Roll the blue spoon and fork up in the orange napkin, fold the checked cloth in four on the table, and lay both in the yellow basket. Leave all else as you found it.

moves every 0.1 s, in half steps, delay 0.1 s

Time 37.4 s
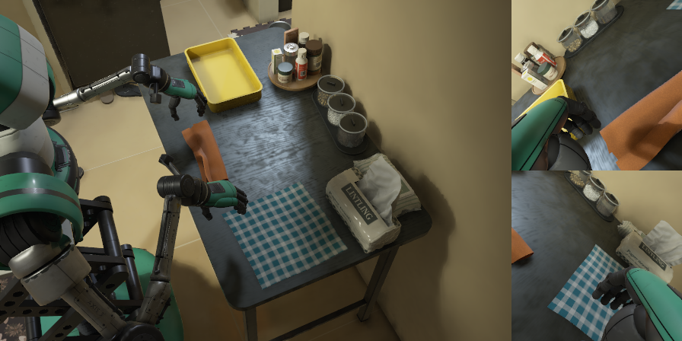C552 R476753418499600500585501552057t515511624i521583626m504582625r487583621l473585609e440727324 L447760509499600500404499472058t515490624i521417625m504417625r488416622l472414609e344740498

hold
L500500500
hold
R501502498
hold
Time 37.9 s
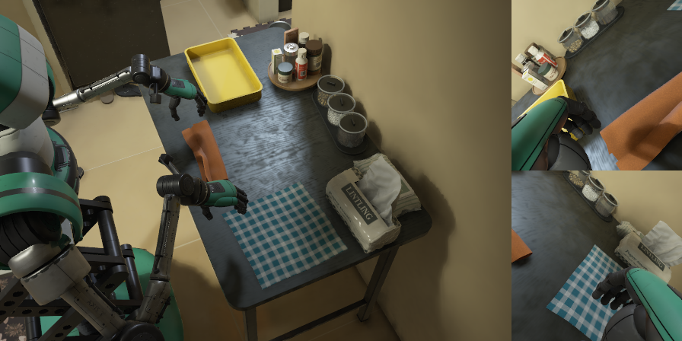C552 R476753418500600500585500552057t515511624i521583626m504582625r487583621l473585609e440727324 L447761509500600500404500472058t515490624i521417625m504417625r488416622l472414609e344740497

R500502500
hold
R500500500
hold
L514502484500498500500t500495500i500505500m500505500r500505500l500505500
L542506454500496500500i500502500m500501500
L566508428500494500500t500498500m500502500r500502500l500501500
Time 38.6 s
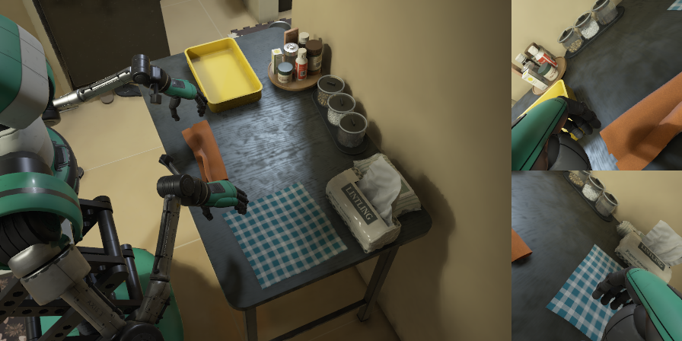C552 R476754418500600500585500552057t515511624i521583626m504582625r487583621l473585609e440727324 L448761508500600499404500471056t515489624i521417625m504418625r488416622l472415609e345740497

L576508419500494500500t500498500i500501500m500501500r500502500l500501500
L566514428t500493500i500504500m500503500
L548526443501496498500t500499500i500501500m500501500
L529536462t500494499i500504499m500502499
L515542478t500503500i501500500m501500500
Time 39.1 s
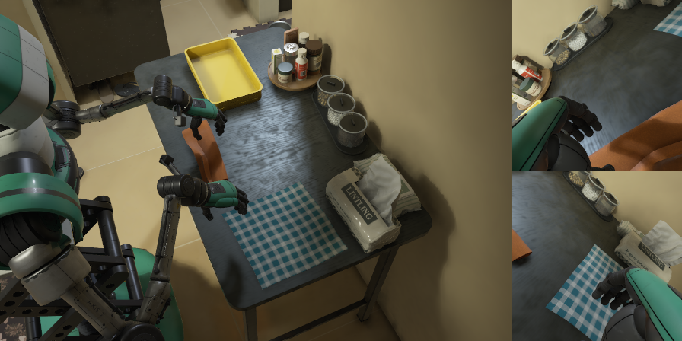C552 R476754418500600500585500552057t515511624i521583626m504582625r487583621l473585609e440727324 L463764491500600500405500468046t515483625i521421626m504421625r488421622l472419609e361745490

L507544488500500500500t500502500i501500500
L504546489i500499500
L503536492
L499518496
Lm499500500
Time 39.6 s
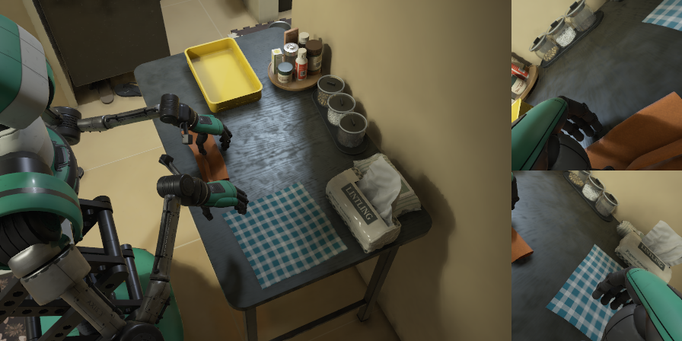C552 R476754418500600500585500552057t515511624i521583626m504582625r487583621l473585609e440727324 L466775486500600500406500467048t515484624i521422625m505421625r488421622l472419609e361746487

hold
hold
hold
L498504499t501495500i500505500m500505500r500505500l500504500
L496504499
Lm500505500r500505500l500504500
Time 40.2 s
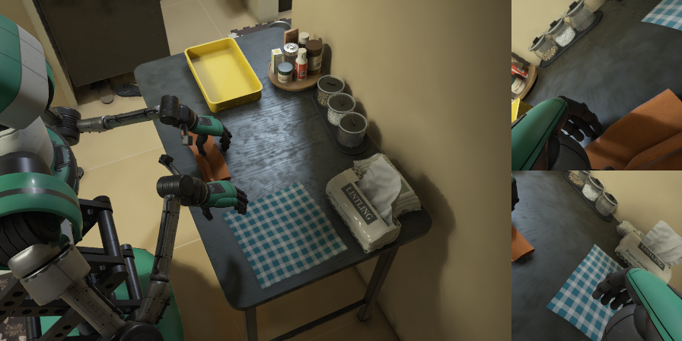C552 R476754418500600500585500552057t515511624i521583626m504582625r487583621l473585609e440727324 L466776486500600500406500467047t514484624i521423625m504422625r488422622l472420609e361746486

L496504501t501496500i500504500m500505500r500505500l500504500
L496504501t501496500i500504500m500505500r500505500l500504500
L496504499m500505500r500505500l500505500
L496504499t500496500i500504500m500505500r500505500l500505500
L494504498i500504500m500506499r500505500l500505500
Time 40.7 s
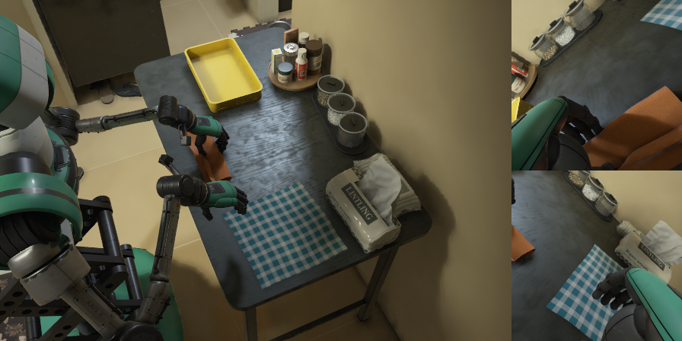C552 R476754418500600500585500552057t515511624i521583626m504582625r487583621l473585609e440727324 L465776485500600500406500467035t515480624i521430625m504430626r488430622l472427609e360746486

L494504500t500496500m500506499r500505500l500505500
L494502500t500496500i500504500m501500500r500505500l500505500
Lt500496500i500504500m500498500r500505500l500506500
L494502498t500495500i500504500r500506500l500506500
L494502498t500495500i500505500m500499500r500506500l500506500
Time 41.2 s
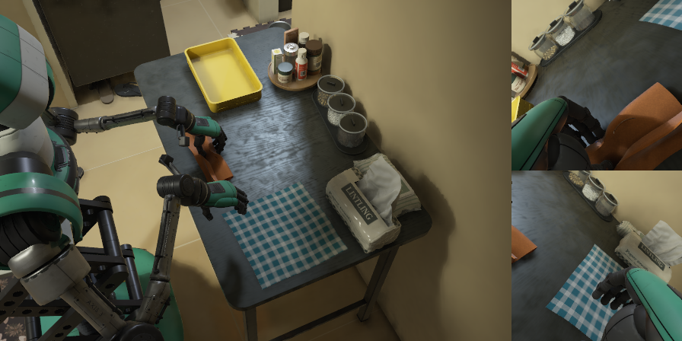C552 R476754418500600500585500552057t515511624i521583626m504582625r487583621l473585609e440727324 L464776485500600500406500467028t515477624i521434625m504433625r487436622l472435609e359746486

L494502500t501497500i500501500m500501500r500502499l501500500
L494502500t501491498i500505498m500504499r500502499l500499500
L494504500t501490498i500505498l500499500
Lt500491498
L498502499t500495499i500503500
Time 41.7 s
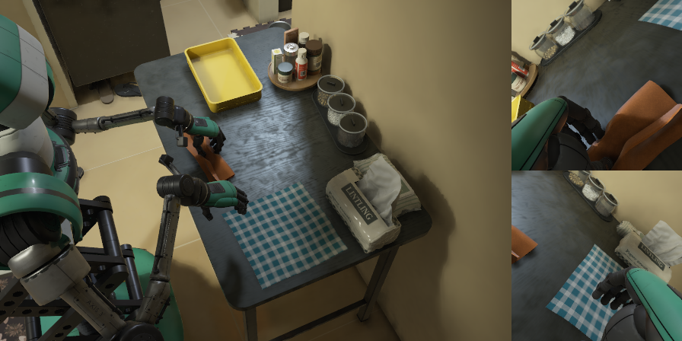C552 R476754418500600500585500552057t515511624i521583626m504582625r487583621l473585609e440727324 L463776485500600500406500467022t516472624i521438625m504434625r487440622l472438609e358746486

L498494499
L500482500t500496499l500501500
L503468503501500496500t500495499i500503499m500503500
L509456505503500492500l500501500
L515450505503500491500t500496499i500502499m500502500r500501500l500501500
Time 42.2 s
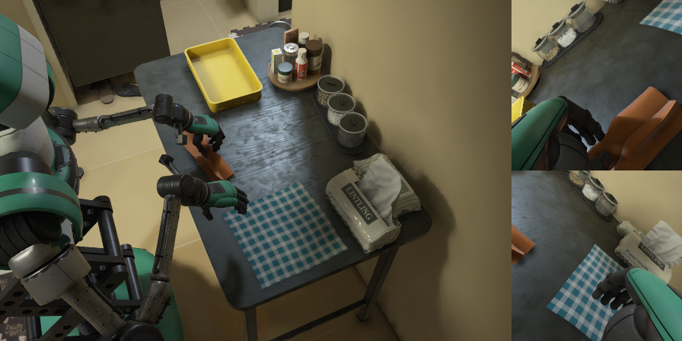C552 R476754418500600500585500552057t515511624i521583626m504582625r487583621l473585609e440727324 L463772485501600500406501467015t516468623i521440625m504436624r487441621l472439609e358746486

L523450508504500489500t500496499i500503500m500502500l500501500
L541462515504500489500t499503502i500498502m500501501r500502500l500503500
L561478524504500489500t499501502i500500501m500504500r500505500l500506500
L575492527504498489500i500502501m500504501
L579498529504498489500t500496501i500505500m500505500r500505500l501505500
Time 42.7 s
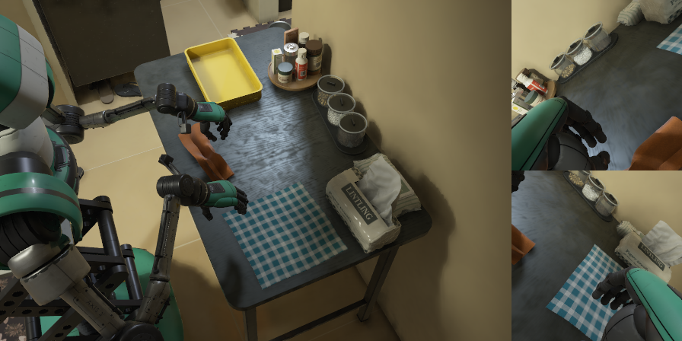C552 R476754418501600500585500552057t515511624i521583626m504582625r487583621l473585609e440727324 L472762488510599503406511467012t515467624i521441625m504439625r487443622l472442610e365745488

L558500521t500495500i500505500m500505500r500504500
L526500510501500496500t500495500i500506500m500506500
Lt500494500m500505500
Lt500495500m500504500
L498498499500500500500t500496500
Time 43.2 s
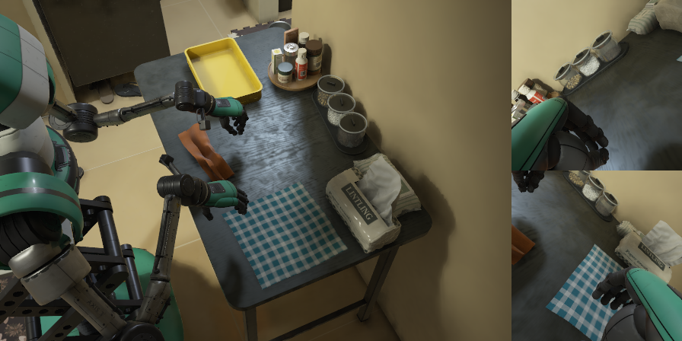C552 R476754418500600500585500552057t515511624i521583626m504582625r487583621l473585609e440727324 L484762492515599505407516466000t515462624i521447626m504446626r487449622l473447610e374744488

L487500500499498504500t500503501i500495501m500495501r500493501l498494501
L473500499498494506500t500517501i501482501m500483501r500485501l498482502
L462500499497492508500t500526500i501477500m500473500r500475501l500476501
L460500498497492508500t500524499i500476499m500479500r500475499l499477499
L460500498497492508500m500486499l501486498
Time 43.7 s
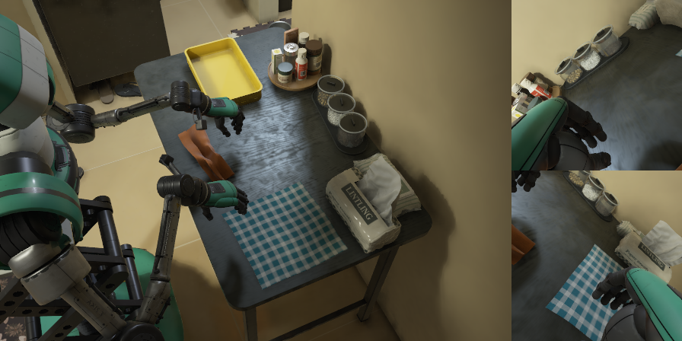C552 R476754418500600500585500552057t515511624i521583626m504582625r487583621l473585609e440727324 L479762492512599505408513463023t515472626i522434627m504434626r487435623l471432611e371745487

L460502498497492508500t500507499i499492499m500493499l501492498
L463502497497492508500
L465502496497492508500
L472504496498496506500
L478506496498498506500
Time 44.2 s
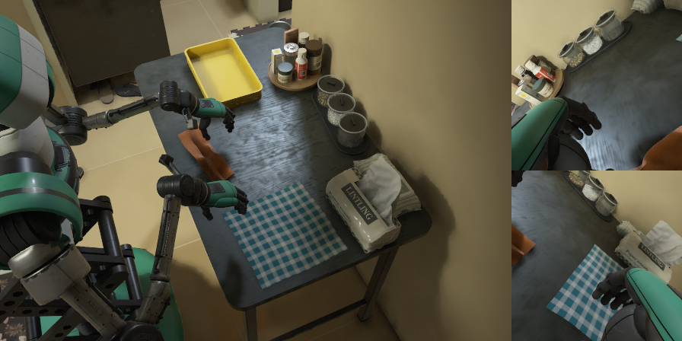C552 R476754418500600500585500552057t515511624i521583626m504582625r487583621l473585609e440727324 L469762492506600503410506456054t515488625i521419626m504419625r487418621l472417609e365746486

L482506496
L482508496499500504500
L484510496499500504500
L484508496497500503500
L483508494497500503500
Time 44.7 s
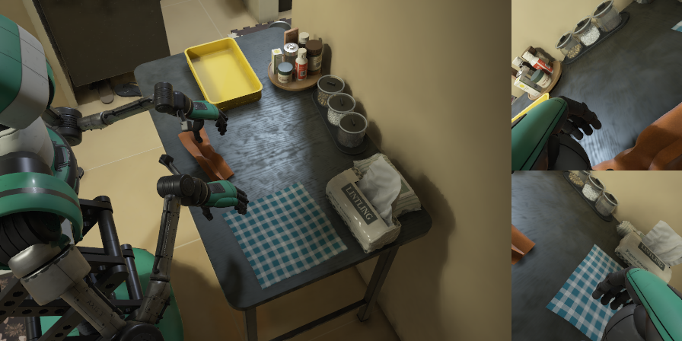C552 R476754418500600500585500552057t515511624i521583626m504582625r487583621l473585609e440727324 L464764491502600502411503455054t515488625i521419626m504419625r487418621l472417609e362746486

L483508494499500504500
L491506497
hold
hold
hold
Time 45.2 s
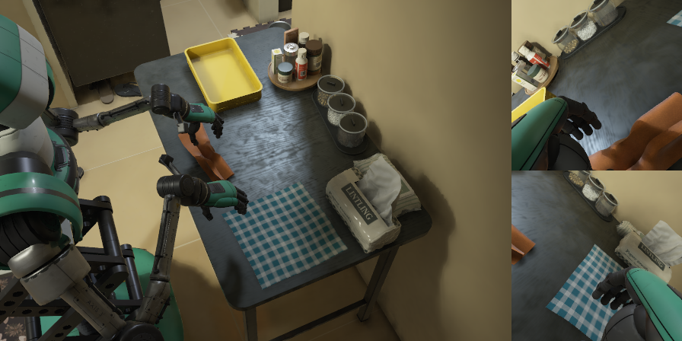C552 R476754418500600500585500552057t515511624i521583626m504582625r487583621l473585609e440727324 L461766490500600500411500455054t515488625i521419626m504419625r487418621l472417609e360747486

L511514506
L518530509
L514538507
L504536501
L492530497
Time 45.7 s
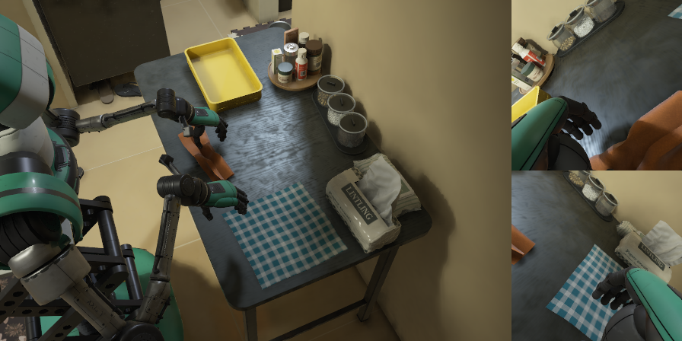C552 R476754418500600500585500552057t515511624i521583626m504582625r487583621l473585609e440727324 L464772491500600500411500455054t515488625i521419626m504419625r487418621l472417609e360747485

L489524494501500498500
L491514497
hold
hold
hold
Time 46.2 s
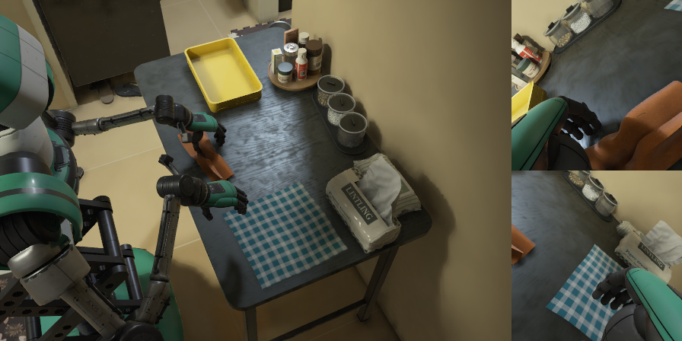C552 R476754418500600500585500552057t515511624i521583626m504582625r487583621l473585609e440727324 L462776490501600500411501455053t515487624i521419626m504419625r487418621l472417609e357747484

hold
L498504499t500496500i500504500m500504500r500504500l500505500
L496504499t500494500i500505500m500505500r500505500l500506500
L494504498i500505500r500505500l500506500
L494504500i500505500m500505500r500505500l500506500
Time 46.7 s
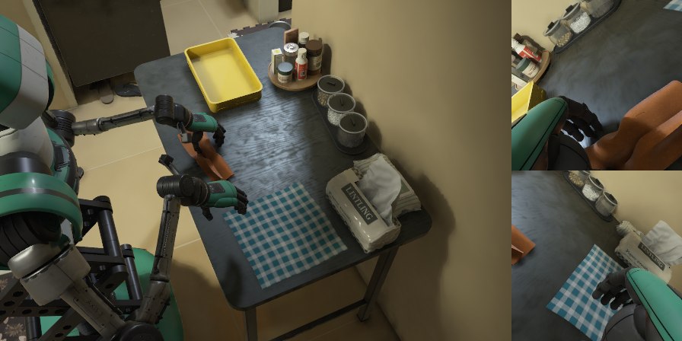C552 R476754418500600500585500552057t515511624i521583626m504582625r487583621l473585609e440727324 L462776490500600500411501455047t514485624i521422626m504422625r487422621l472421609e357747484

L494504500t500496500i500505500m500505500r500505500l500506500
Lt500496500i500506500m500505500r500505500l500506500
L496504499t500496500i500506500m500505500r500505500l500505500
L494504498t500496500i500506500m500505500r500505500l500505500
L494504498t500495500i500506500m500505500r500505500l500505500
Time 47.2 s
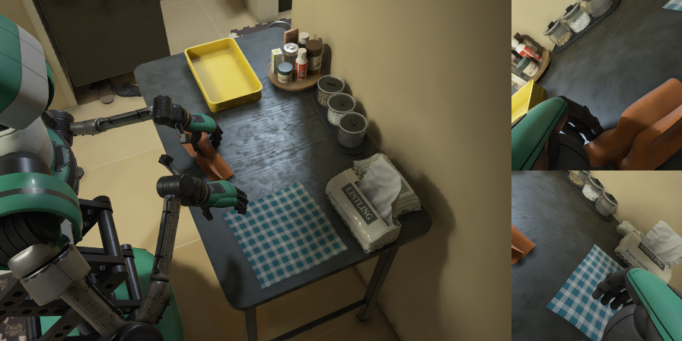C552 R476754418500600500585500552057t515511624i521583626m504582625r487583621l473585609e440727324 L461776489501600500411501455035t515480624i521430626m504429625r487429621l472430609e356747484

L494504500t500495500i500506500m500505500r500505500l500505500
Lt500495500i500500499m500505500r500505500l500505500
L494504498t500495500i500499500m500505500r500505500l500505500
L494504498t500494500m501500500r500505500l500505500
L494504498t500494500r500505500l500505500
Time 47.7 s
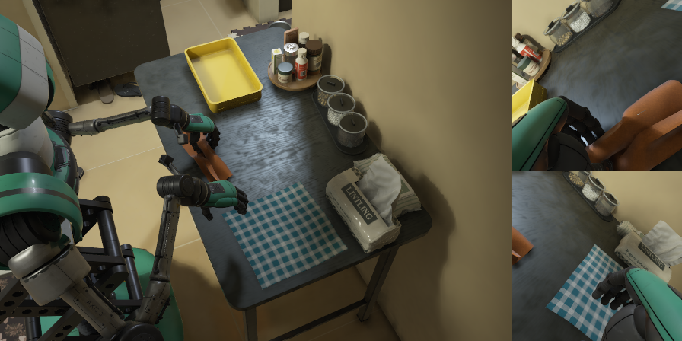C552 R476754418500600500585500552057t515511624i521583626m504582625r487583621l473585609e440727324 L460776489501600500411501455027t515476625i521433626m504435626r487436622l472438609e355747484

Lt500493500r500505500l500505500
Lt500492499r501506500l501505500
Lt500493499i500505499m500502500r501502499l501497500
Lt501487497i500509498m500504499r501503499
Lt501481494i500512497m500506498r500504498
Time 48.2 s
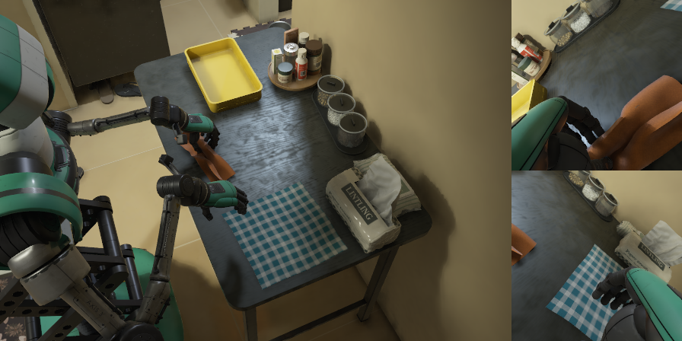C552 R476754418500600500585500552057t515511624i521583626m504582625r487583621l473585609e440727324 L459776489501600501410501455025t515473625i521431626m505434626r487439622l473443609e355747484

L498506499t501479494i499513497m500506498r500503499l500499500
Lt501481494
hold
hold
hold
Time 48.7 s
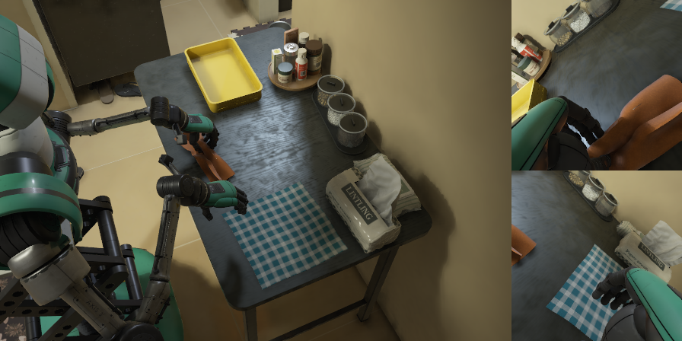C552 R476754418500600500585500552057t515511624i521583626m504582625r487583621l473585609e440727324 L459776489501600501410501455020t516470624i521434626m504436625r487440621l473439609e354747484

hold
hold
hold
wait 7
L498502499
L498498499
